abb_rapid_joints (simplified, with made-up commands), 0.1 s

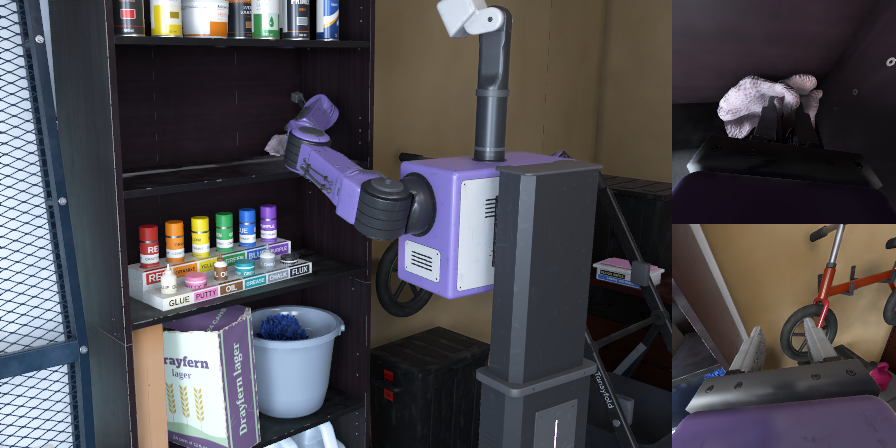R joints 93 51 43 139 -76 132 71, 460 -208 955, 99 -17 0, -17 -99 0, 55. L joints 106 6 85 47 48 61 31, 795 40 1176, 86 -7 -50, -8 -100 0, 22. Torso joints 727. Base. Camera -1063 1056 1422, 83 -52 -22, -53 -85 0
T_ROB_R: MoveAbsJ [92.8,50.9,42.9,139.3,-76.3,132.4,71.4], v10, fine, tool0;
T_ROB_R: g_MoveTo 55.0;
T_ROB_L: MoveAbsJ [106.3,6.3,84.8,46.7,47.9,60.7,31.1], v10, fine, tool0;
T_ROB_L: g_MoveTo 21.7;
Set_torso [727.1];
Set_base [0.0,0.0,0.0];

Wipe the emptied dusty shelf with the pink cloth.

T_ROB_R: MoveAbsJ [93.1,50.9,43.0,138.5,-74.3,130.6,73.0], v40, fine, tool0;
T_ROB_L: MoveAbsJ [105.1,0.4,85.3,37.5,50.0,60.3,27.2], v400, fine, tool0;
T_ROB_L: g_MoveTo 12.8;
Set_base [-0.5,0.0,0.2];
